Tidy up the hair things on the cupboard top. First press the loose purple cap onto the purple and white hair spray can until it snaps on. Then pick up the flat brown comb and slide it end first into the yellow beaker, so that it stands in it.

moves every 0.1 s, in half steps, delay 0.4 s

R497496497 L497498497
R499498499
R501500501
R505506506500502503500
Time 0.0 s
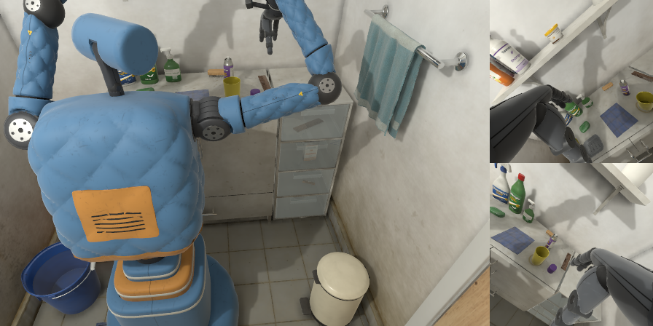C541 R516595508500600500492500600096t517487622i529606624m506607625r482607621e551602440 L415555524500600500508500400096t517513622i529394623m506393625r482393621e364555467

R511512512501504504500
R516518518501506504500e504518502
R520526525500508506500e504520502
R522530529501508507500e504526507
R523538533501508507500e504532510
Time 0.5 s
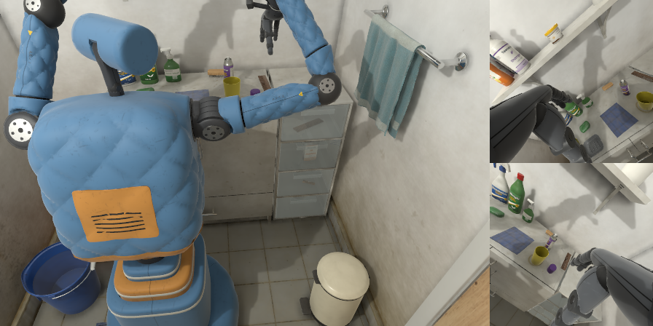C541 R517596509499600500492500600096t517487622i529606624m506607625r482607621e551602441 L415555524500600500508500400096t517513622i529394623m506393625r482393621e364555467

R523546539501508507500e504538513
R520552545500506508500e502538517
R514556547500506506500
R510562548498506504500e501540524
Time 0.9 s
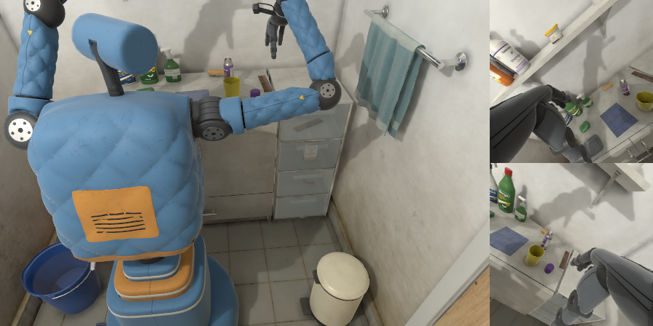C541 R521602515494600500498500600096t517487622i529606623m506607625r482607621e552608442 L415555524500600500508500400096t517513622i529394623m506393625r482393621e364555467

R504566551498504504500e498542527
R494566555e495538530
R488568555e490538539
R481562553500498497500e489536538
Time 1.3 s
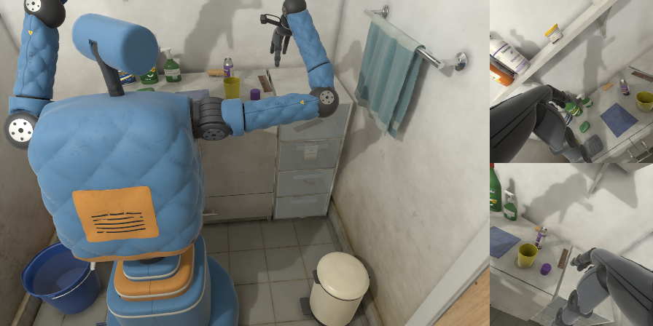C541 R526614525488599500503500600096t517487622i529606623m506607625r482607621e553616445 L415555525500600500508500400096t517513622i529394623m506393625r482393621e364555467

R473562553500496497500e486534541
R468558551502494496500e484528542
R464554547502494493500e483522543
R462546544502494493500e483520540
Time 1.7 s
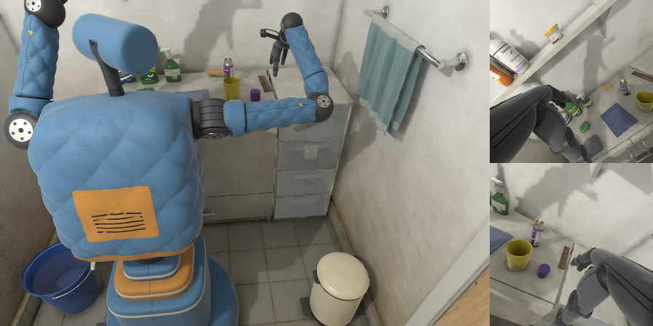C541 R525630538486599499505502600096t517487622i529606623m506607625r482607621e552625452 L415555525500600500508500400096t517513622i529394623m506393625r482393621e364555467

R462540538503492492500e482516539
R465534533503492492500e482512536
R466528529503494492500e485508531
R469522523502494493500e485506528
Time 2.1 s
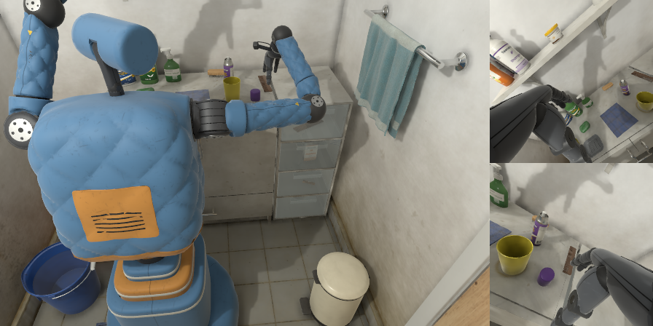C541 R519644550490599498501502600096t517487622i529606623m506607625r482607621e549630461 L415555525500600500508500400096t517513622i529394623m506393625r482393621e364555467

R475516518503494494500e488506522
R483510511503496494500e491504517
R488504505e492502512
R493498501
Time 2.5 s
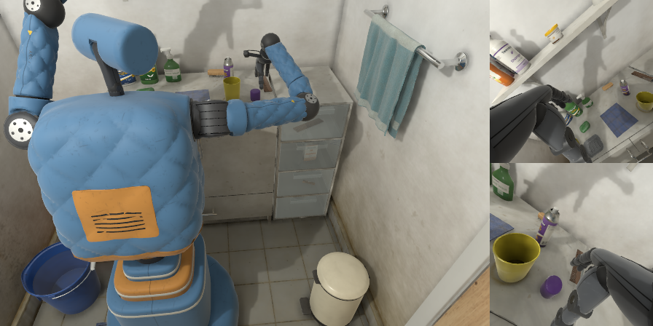C541 R512653558496600499495501600096t517487622i529606623m506607625r482607621e545633468 L415555524500600500508500400096t517513622i529394623m506393625r482393621e364555466

hold
hold
hold
hold
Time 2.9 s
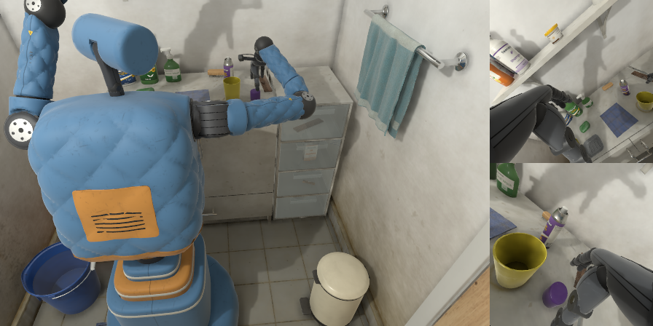C541 R508656562500600500492500600096t517487622i529606623m506607625r482607621e544633471 L415555525500600500508500400096t517513622i529394623m506393625r482393621e364555466

hold
hold
R499494496
R499492496
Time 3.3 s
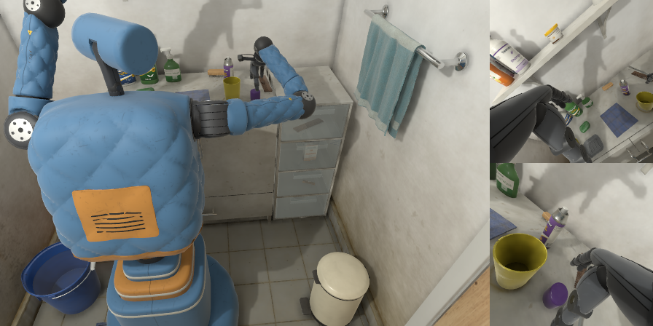C541 R508656562500600500492500600096t517487622i529606623m506607625r482607621e543633471 L415555525500600500508500400096t517513622i529394623m506393625r482393621e364555466

hold
R497496497
hold
Rt500501501i500499501m500498500r500498500
R497506497t500504501i500496501m500495500r500495500
R497516497
R497522497t500507501i499492501m500495500r500495500
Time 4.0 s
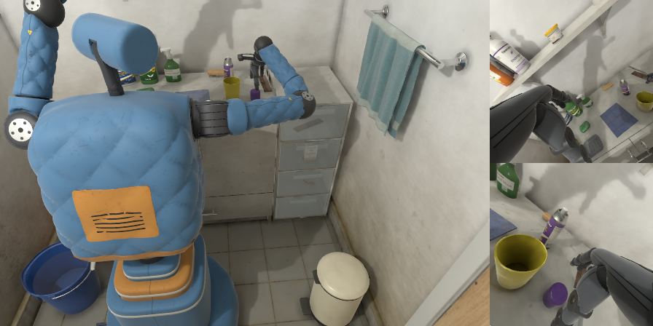C541 R508655561500600500492500600096t517487622i529606623m506607625r482607621e544633471 L415555525500600500508500400096t517513622i529394623m506393625r482393621e364555466

R499524496500498500500t500509501m500495500r500495500
R500524497m500495500r500495500
R499524499t500506500i500496500m500495500r500495500
R499522499t500505500i500496500m500495500r500495500
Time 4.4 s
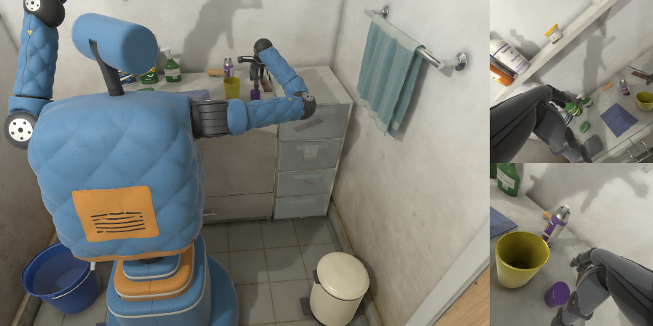C541 R508658561500600500492500600095t517491623i529602624m506603625r482602621e544633471 L415555524500600500508500400096t517513622i529394623m506393625r482393621e364555466

R497522497t500505500m500495500r500495500
R499520499t500506500i500496500m500495500r500495500
R499520499t500505500i500496500m500495500r500495500
R499512499t500505500m500495500r500495500
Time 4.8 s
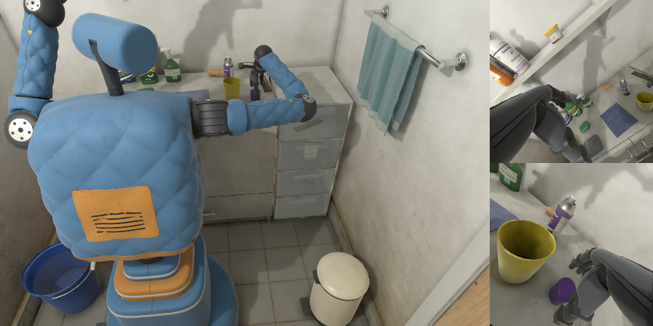C541 R508664561500600500491500600079t517500624i528594625m506597625r483596621e544635469 L415555524500600500508500400096t517513622i529394623m506393625r482393621e364555466

Rt500505500i500496500m500495500r500495500
Ri500496500m500495500r500495500
Rt500504500i500496500m500495500r500495500
Rt500504500i500496500m500495500r500495500
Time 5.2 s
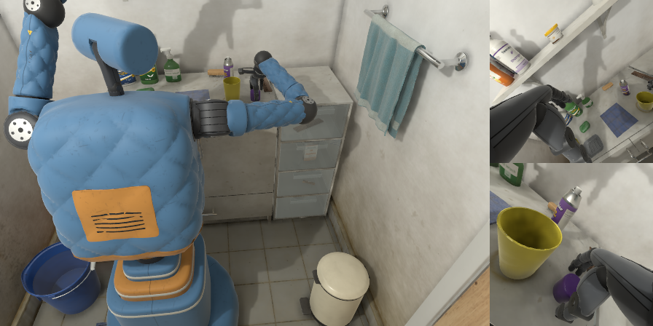C541 R508670561500600500491500600068t517506624i527590625m506591625r484590621e544636468 L415555525500600500508500400096t517513622i529394623m506393625r482393621e364555466

Ri500496500m500495500r500495500
Rt499504500i500496500m500495500r500495500
Ri500496500m500495500r500495500
Rt500504500i500495500m500495500r500495500
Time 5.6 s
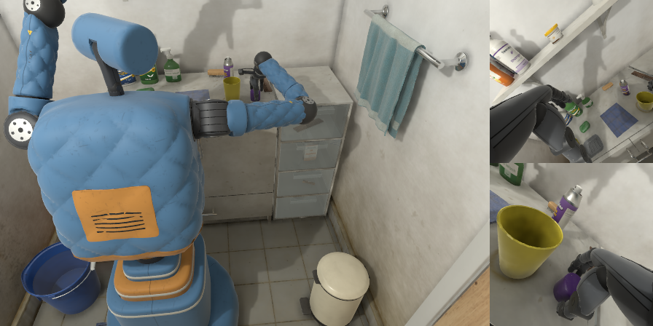C541 R508670561500600500491500600058t517511624i527585625m506585625r484584621e545636468 L415555524500600500508500400096t517513622i529394623m506393625r482393621e364555466

Rt500504500i500495500m500495500r500495500
Ri500495500m500495500r500495500
Rt500499500i499495500m500499500r500495500
Ri500497500m500501500r500495500
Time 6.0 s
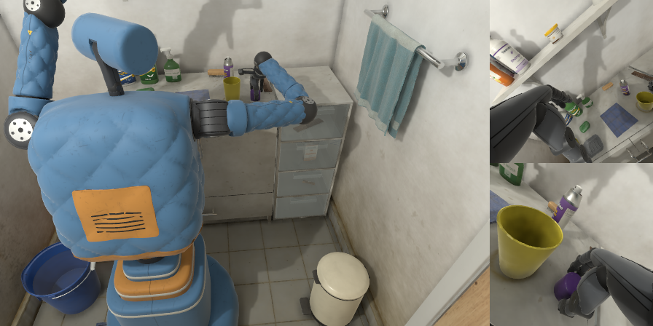C541 R508670561500600500491500600048t517515624i527581625m506579625r485578621e545636468 L415555525500600500508500400096t517513622i529394623m506393625r482393621e364555466

Rt500506499m500499499r500497500
Rt501514498i500495499m500496499
Rt502519497i499492498m500495499
Rt502516497m500495499
